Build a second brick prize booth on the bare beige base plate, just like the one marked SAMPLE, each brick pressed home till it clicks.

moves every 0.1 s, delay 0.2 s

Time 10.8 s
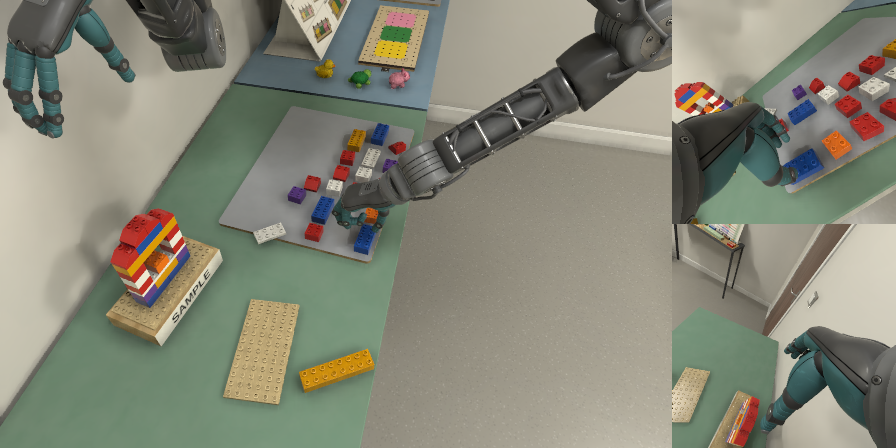C550 R423582367500600500454500411096t515488623i521606624m504606625r487607622e434606442 L510685405500600500596500471041t515481624i523425625m506426625r490460566e600579403

L502518500
L501511500t500495500i500505500m500504500
L500506500
Li500505500m500505500
Lt500496500i500505500m500504500
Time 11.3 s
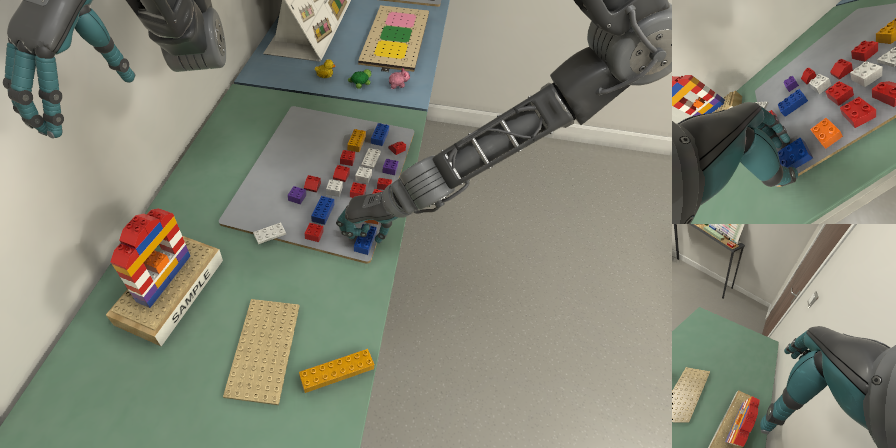C550 R423582367500600500454500411096t515488623i521606624m504606625r487607622e434606442 L511693405500600500595500469037t515479624i523428626m506427625r490460566e597582400

Li500505500m500504500
Lt500500501i500506500m500505500
Lt501494499i500504499m500503499
Lt502477493i499510496m500509496r500500498
Lt505462485i498516494m500514493r500500497
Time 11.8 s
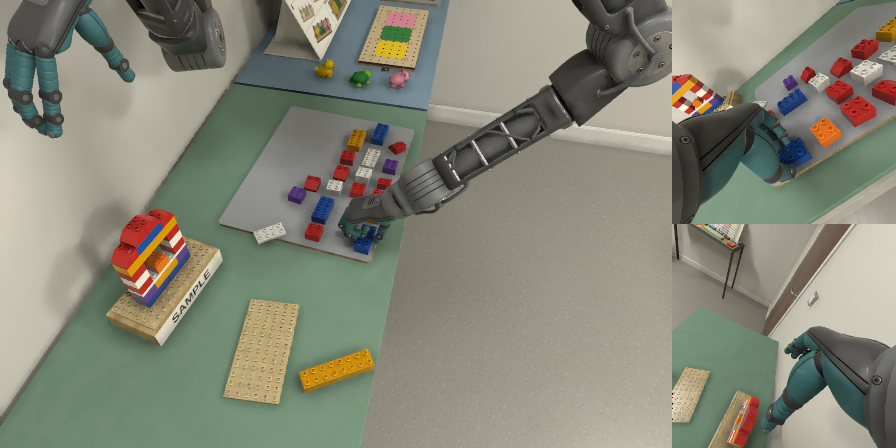C550 R423582367500600500454500411096t515488623i521606624m504606625r487607622e434606442 L511693406500600500595500469029t514478625i524434626m506433625r490460566e597582400

L500497500t505459482i497520493m499517492
L500491500i497521493m499519492r500500497
L498483497r500500497
L493477492i497522492
L483478482500499500500r500499497
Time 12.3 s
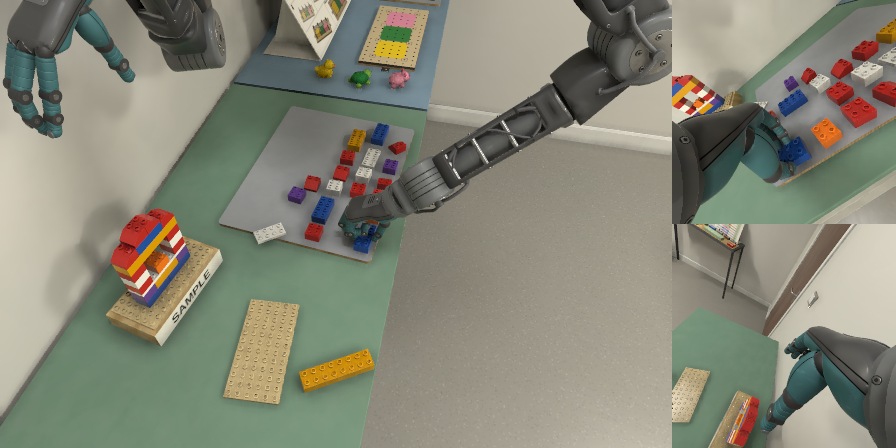C550 R423582367500600500454500411096t515488623i521606624m504606625r487607622e434606442 L511691406500600500595500469025t515474624i524434625m506433625r490460562e598581401

L472484470500497500500e491511499
L463491461500495500500e481520497
L460496458500495500500r500499497e475524493
L461499457500495500500e471524490
L461499457500494500500e469524489
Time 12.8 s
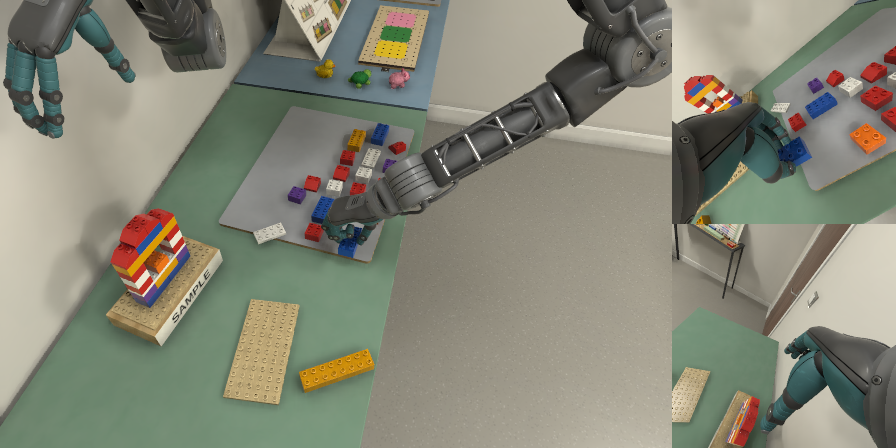C550 R423582367500600500454500411096t515488623i521606624m504606625r487607622e434606441 L499683391500600500597500474025t515473624i524434625m507433625r490459559e592587399

L460499457500494500500e467523488
L460499458500495500500e465521487
L461499458500495500500
L462500459500495500500
L466504463500496500500
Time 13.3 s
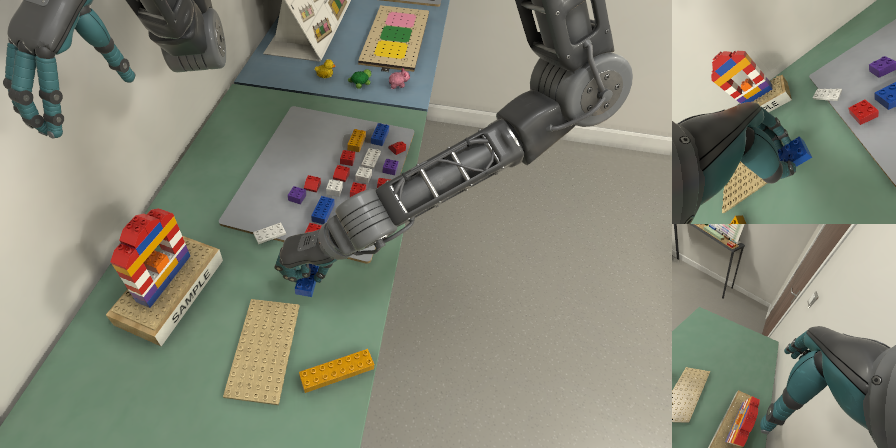C550 R423582367500600500454500411096t515488623i521606624m504606625r487607622e434606442 L479683368500600500599500483025t515473624i524434625m507433625r490458556e575598392

L473509471500497501500
L483513482
L493513492
L498509498499500500500
L501505500
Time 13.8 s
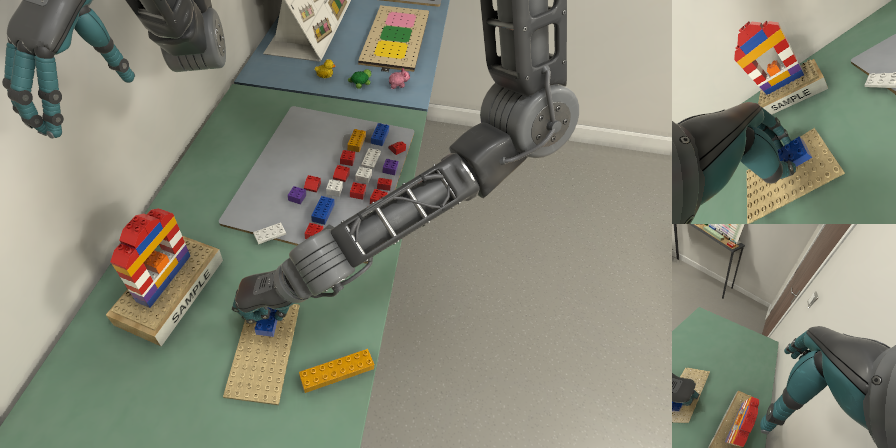C550 R423582367500600500454500411096t515488623i521606624m504606625r487607622e434606442 L465687353500600501599500488025t515473624i524434625m507433625r490458556e561603384

hold
L500500500
hold
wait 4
L499503500
L499506500
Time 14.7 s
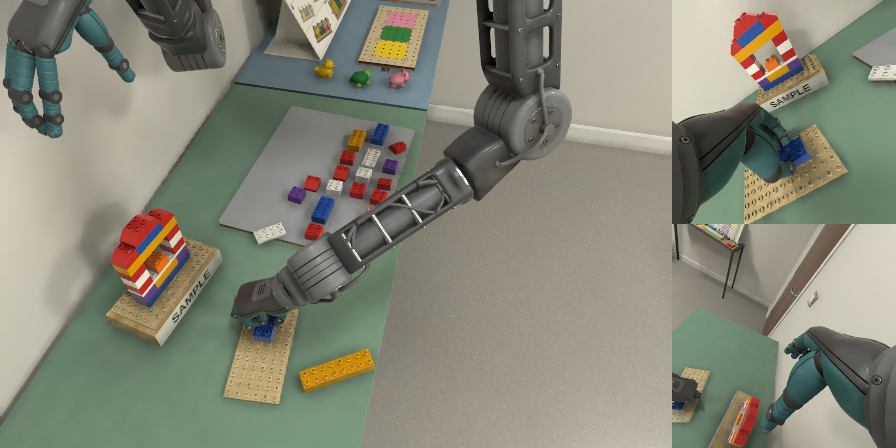C550 R423582367500600500454500411096t515488623i521606624m504606625r487607622e434606442 L465688353500600500599500488025t515473624i524434625m507433625r490458556e560603385

L499509500501499500500
L499510500
L499507500
L499505500
L500504500
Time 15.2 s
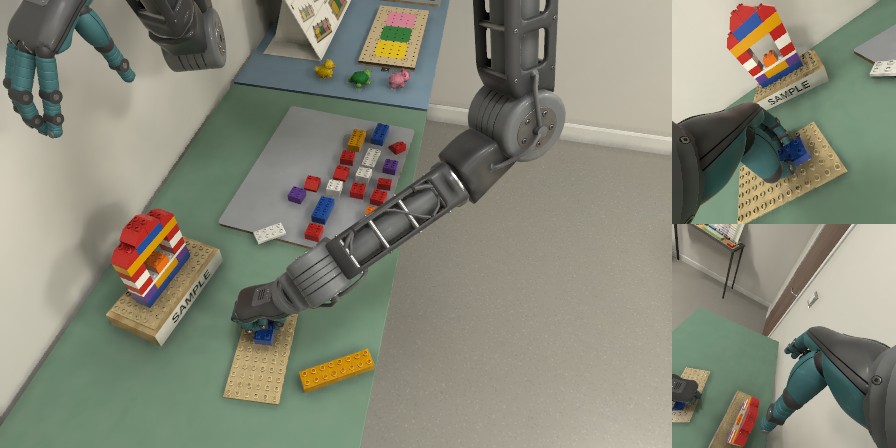C550 R423582367500600500454500411096t515488623i521606624m504606625r487607622e434606442 L464692353500600501599500489025t515473624i524434625m507433625r490458556e558603384

L501504501
L501504501
L502506502
L503508502
L504510503
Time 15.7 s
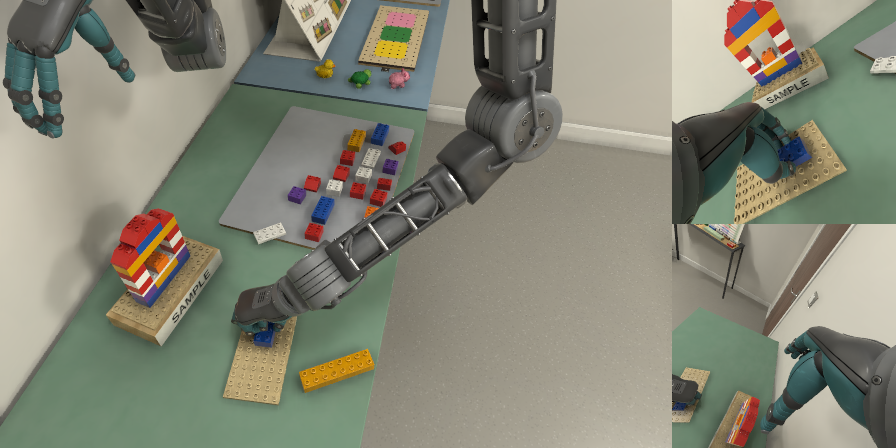C550 R423582367500600500454500411096t515488623i521606624m504606625r487607622e434606442 L464694353500600501599501490025t515473624i524434625m507433625r490458556e557603384

L504512503
L505512504
L505511503
hold
hold
L503505502t503470489i498516495m499515495r500499500
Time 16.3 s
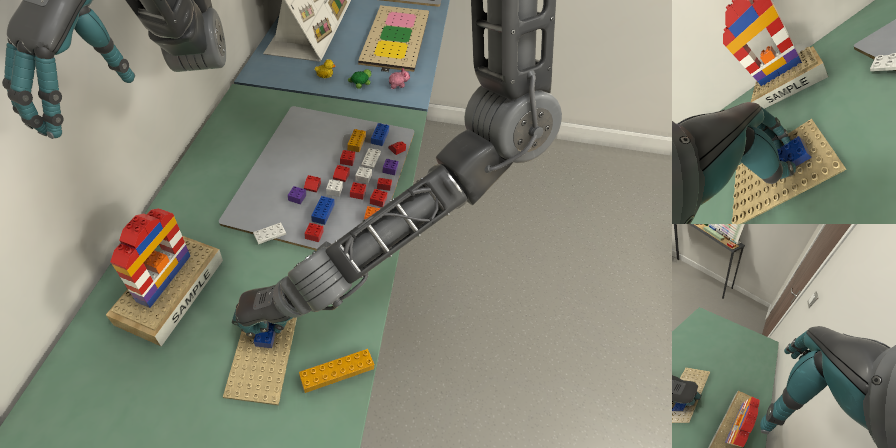C550 R423582366500600500454500411096t515488623i521606624m504606625r487607622e434606442 L464695353499600500599501490025t515473624i524434625m507433624r490458556e557604384

L501501500t501489498i499506499m500505499
L500501500t500501500i500499500m500499500r500501500
L500500500t500503500i500497500m500497500r500501500
L501496500t500504500i500495500m500495500
L501490502t500507500i500493500m500492500r500501504
L504483510t500505500i500495500m500495500r500501505
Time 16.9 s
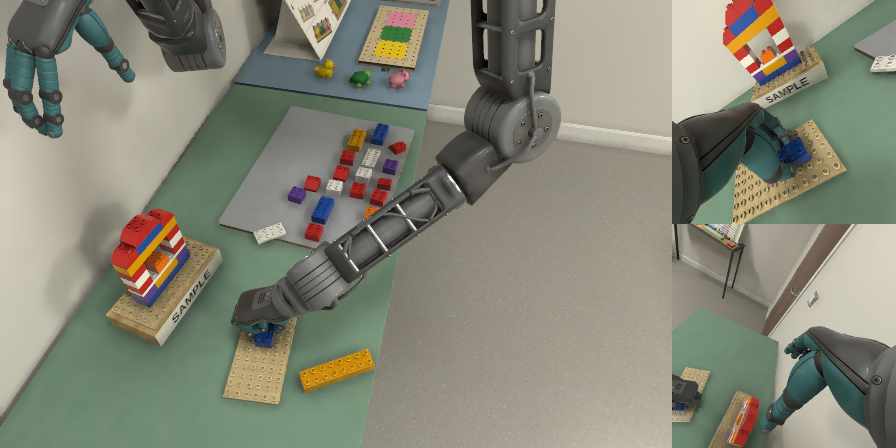C550 R423582367500600500454500411096t515488623i521606624m504606625r487607622e434606442 L464694353500600501599500489030t515476624i524432626m507431625r490458556e557604384

L508480521500501500500t500502500i500498500m500499500r500500507
L513483535500503500500r500501506e524496520
L516489544500504500500
L517493550500505500500r500501503
L518495550500505500500t500499500
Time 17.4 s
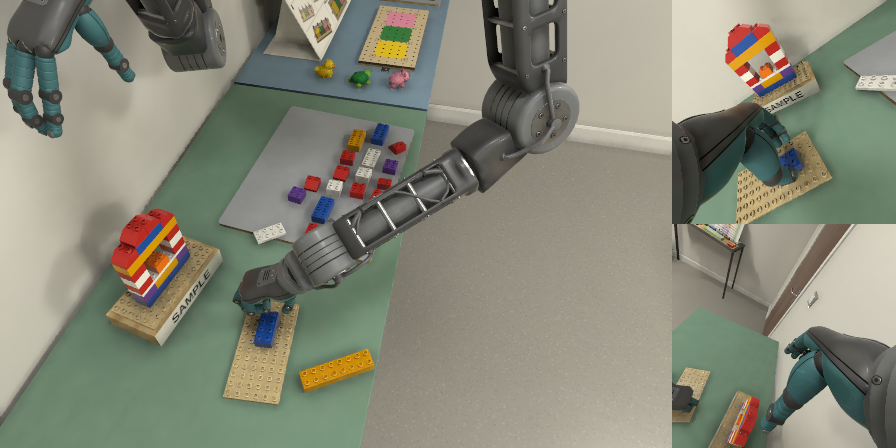C550 R423582367500600500454500411096t515488623i521606624m504606625r487607622e434606442 L467686361500600500599500488040t515481624i524426626m507426625r490459563e565602389

L518495550500505500500
L518496551500505500500
L518496551500505500500
L517496550500505500500e517490526
L518495550500505500500
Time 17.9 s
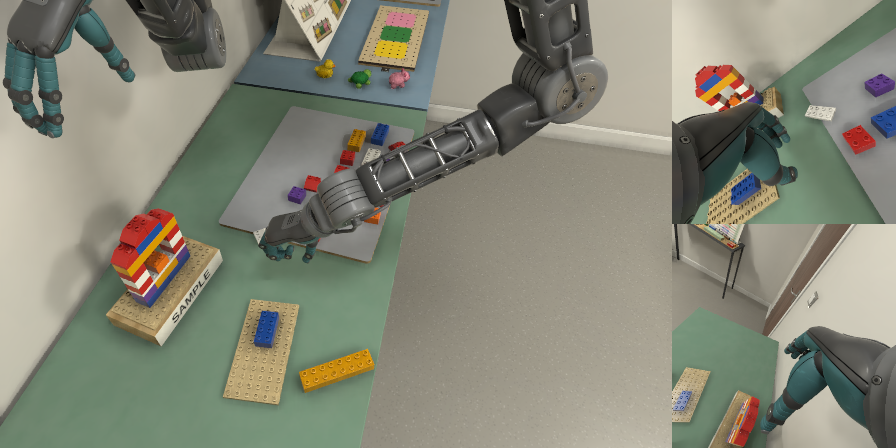C550 R423582367500600500454500411096t515488623i521606624m504606625r487607622e434606442 L477683390500600500598500478039t515480624i524426626m507427625r490460566e579597404

L518495550500505500500
L518497548500505499500
L516500546500504499500
L512505537
L509511527500501500500
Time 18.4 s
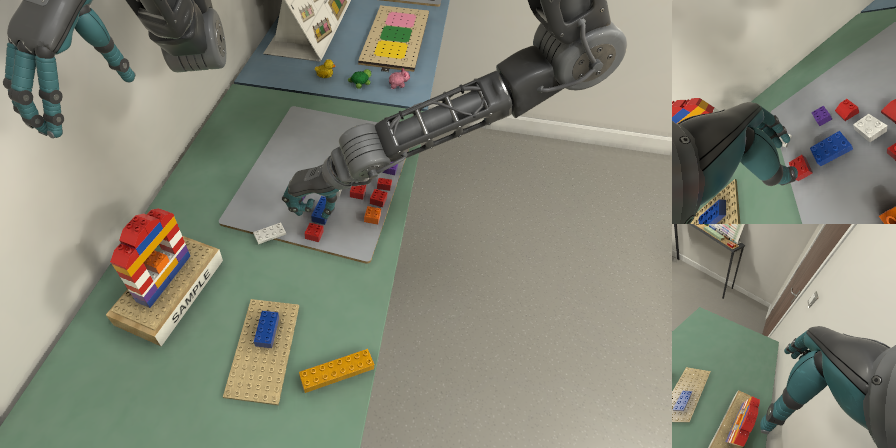C550 R424582367500600500454500411096t515488623i521606624m504606625r487607622e434606441 L485681414500600500595500470039t515480624i524426626m507427625r490460566e586591414

L505512513
L502511505
hold
hold
hold
